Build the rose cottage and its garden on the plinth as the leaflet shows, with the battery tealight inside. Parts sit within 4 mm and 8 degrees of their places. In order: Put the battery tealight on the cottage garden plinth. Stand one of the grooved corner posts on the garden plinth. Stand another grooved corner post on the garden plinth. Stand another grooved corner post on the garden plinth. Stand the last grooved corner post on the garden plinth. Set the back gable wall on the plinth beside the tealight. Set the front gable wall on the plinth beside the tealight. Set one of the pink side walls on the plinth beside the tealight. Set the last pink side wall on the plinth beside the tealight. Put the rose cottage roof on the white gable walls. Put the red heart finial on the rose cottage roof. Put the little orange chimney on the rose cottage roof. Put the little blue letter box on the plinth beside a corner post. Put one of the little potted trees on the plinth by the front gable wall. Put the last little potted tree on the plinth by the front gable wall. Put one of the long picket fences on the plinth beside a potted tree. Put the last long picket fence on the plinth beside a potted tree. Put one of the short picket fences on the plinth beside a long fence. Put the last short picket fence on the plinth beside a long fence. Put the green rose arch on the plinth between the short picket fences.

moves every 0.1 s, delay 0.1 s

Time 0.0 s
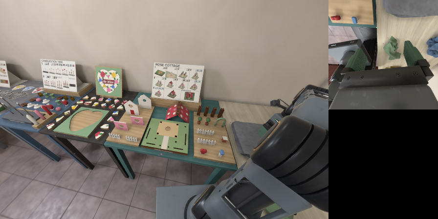C542 R619604318500600499600500503094e552544268

hold
R500498500
R500492500e500492500
R500484500e500483500
R500477500e500477500
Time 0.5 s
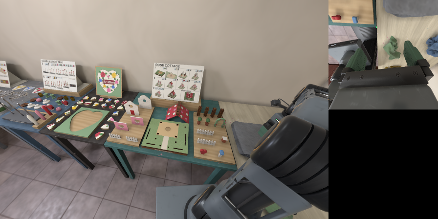C542 R619604318500600499600500503094e552545268

R500473500e500477500
R500473500e500478500
R500477500e500479500
R500478500e500479500
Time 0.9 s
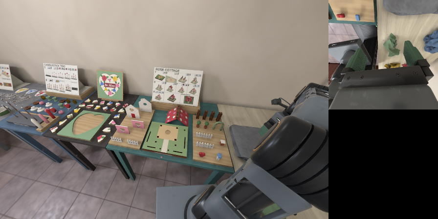C542 R619602318500600499600500503094e552545268

R500479500e500479500
R500479500e500479500
R500480500e500479500
R500479500e500479500
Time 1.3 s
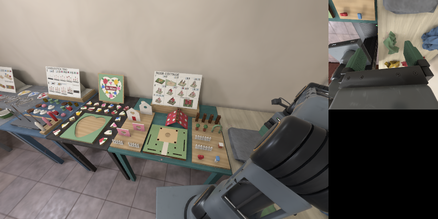C542 R619602318500600499600500503094e552545268

R500483500e500479500
R500489500e501482501
hold
hold
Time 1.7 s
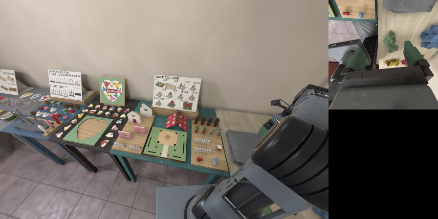C542 R619604318500600499600500503094e552544268

hold
hold
hold
R493503508500501500464
R486508518501503500500
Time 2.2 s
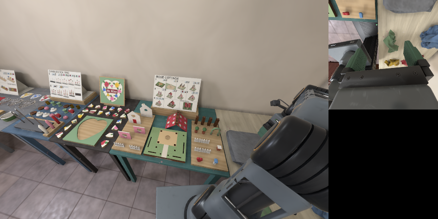C542 R619604319500600499600500503094e552544268

R477514530502505499500
R470518538503507499500
R465520544503507500500
R464521546503507500500
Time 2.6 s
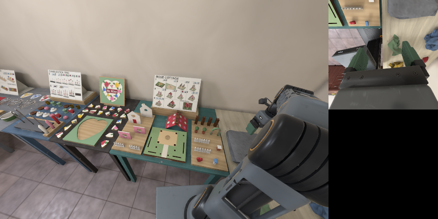C542 R610609329502600501600499497081e551544270

R464522546503508500500
R464522546503508499500
R464521546503508499500
R464521547503508500500
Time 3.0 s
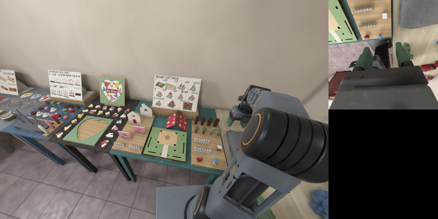C542 R596618349503600505599498485058e551545277

R464522547504508500500
R464522547504507500500
R464522546503507500500
R464521546503508499500
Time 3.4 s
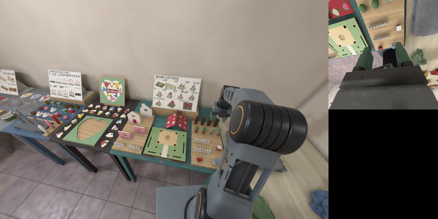C542 R581627368505600509597498475058e551549289

R464522547504508499500
R464522547504508500500
R464522546503508500500
R464521546503507499500
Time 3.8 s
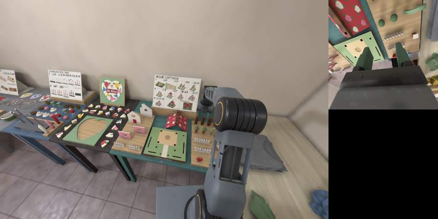C542 R566636387507599512593498464058e548557303

R464521546503507499500
R465522546504508500500
R466522545504508500500
R468520542503507499500
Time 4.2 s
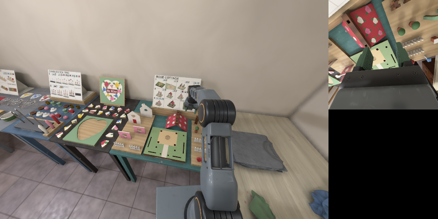C542 R551645406509598515588499453058e543569318

R475515532502505499500
R484510522502503500500
R493504511
R498502504
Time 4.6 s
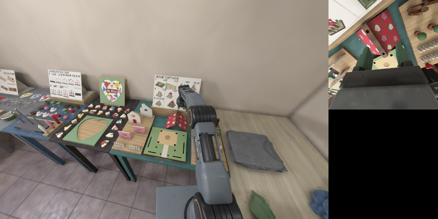C542 R540652420511598517584499447058e537585329

hold
hold
B499500499
B493500494
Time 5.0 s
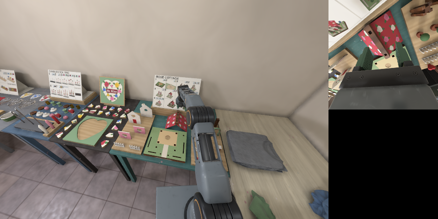C542 R540652421511598518584500446058e537586329

B481500484
B467501472
R502498498 B454502461
R502499499500501500500 B445502454
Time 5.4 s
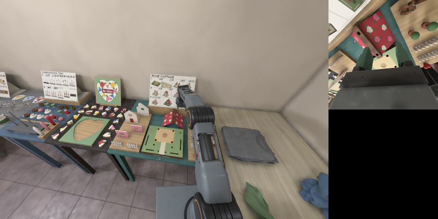C542 R540652421511598518584500446058e536586331

B439503450
R500499499 B436503447
B437503447
B441503453
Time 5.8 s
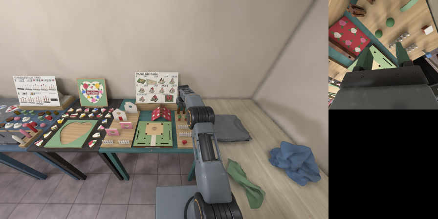C542 R540652421511598517584500446058e535586333

B449502458
B459501468
R499501501 B472501479
B486500490
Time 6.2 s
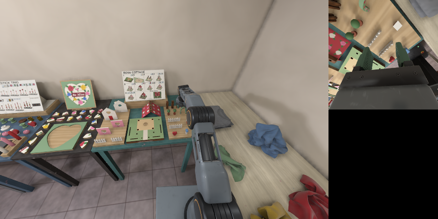C542 R540652421511598518584500446058e536586331

R498501502 B500500501
B511500511
B521501520
B530501530
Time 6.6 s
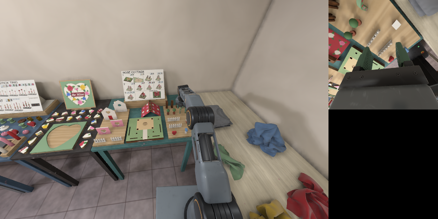C542 R540652421511598518584500446058e538586329

R499501501500499500500 B538502538
B545502545
R499500500 B552503552
B559503559
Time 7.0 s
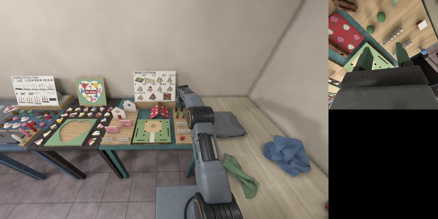C542 R539652421511598518584500446058e539586327

B564504565
B568504569
R499500500 B571505572
B573505573
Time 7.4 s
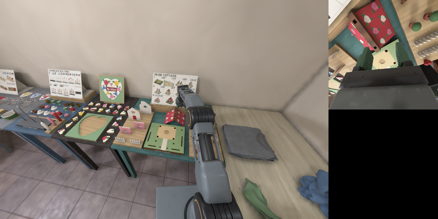C542 R539652421511598518584500446058e539586326

B573505574
R499500500 B572505573
B570505572
B567505568
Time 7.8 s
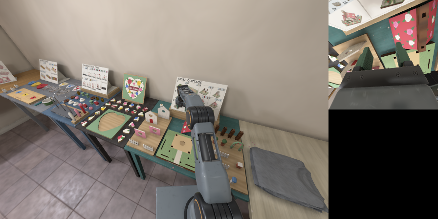C542 R539652421511598518584500446058e539586326

B563504563
B558503557
B551503551
R501499499 B544502545
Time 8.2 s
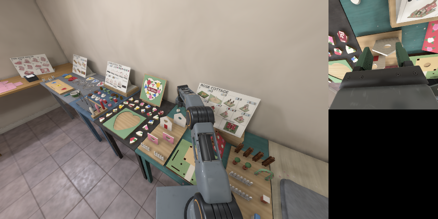C542 R539652421511598518584500446058e538586327

B536502536
B527501526
R501500499 B518501518
R502499499 B509501508
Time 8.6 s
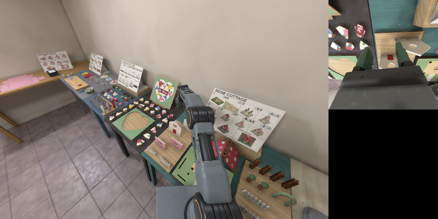C542 R539652421511598518584500446058e537586329

B509501497
B519501481
B535500463
R501503503500501500500 B546498446
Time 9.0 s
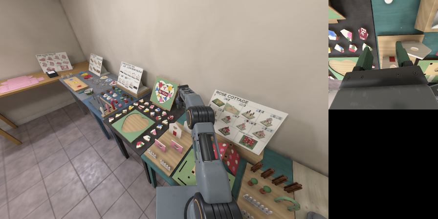C541 R540652421511598518584500446058e536586328

R503502502 B549498441
B543498449
B530499464
R499498498 B514499480
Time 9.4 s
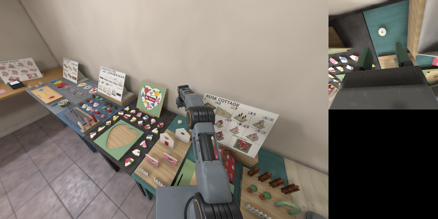C542 R540653421511598518584500446058e536586327

hold
R498498498
hold
hold
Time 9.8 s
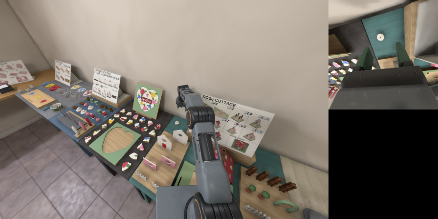C542 R540652421511598518584500446058e537586329

hold
hold
hold
hold
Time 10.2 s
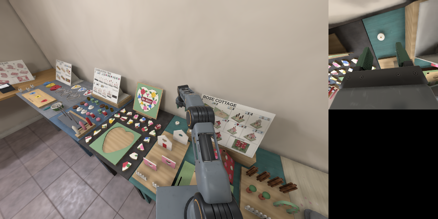C542 R540652421511598518584500446058e537586329

R500502500
R498511500
R495524500500499500500
R492540499
R490552499500498500500
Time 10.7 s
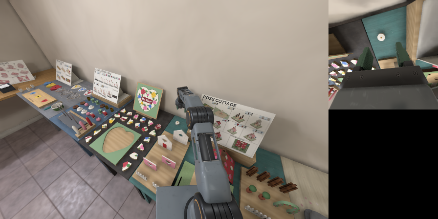C542 R539657421511598518584500446058e537587330

R489558499
R489555500500498500500
R492543500
R495529500
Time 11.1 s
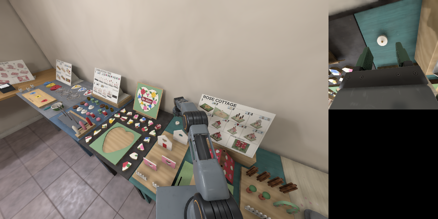C542 R534679421511598518586500448058e534598334

R497514499
hold
hold
hold
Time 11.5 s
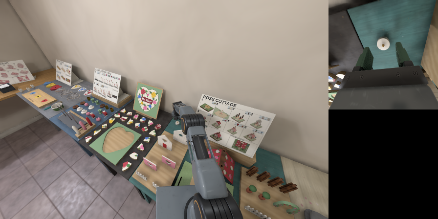C542 R533687421511598518586500449058e534602335

hold
R500507501500499500500
R500513501
R501519502
R501519503500500500472
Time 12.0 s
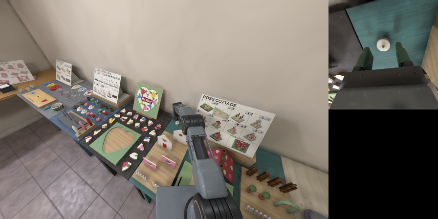C542 R533690421511598518586500449058e534604336

R502518503
R502514503
R501508501
hold
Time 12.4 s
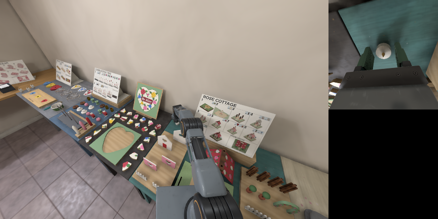C542 R534697422511598518586500449049e534611337

hold
R500500500
hold
R500499500500500500491
R500495500
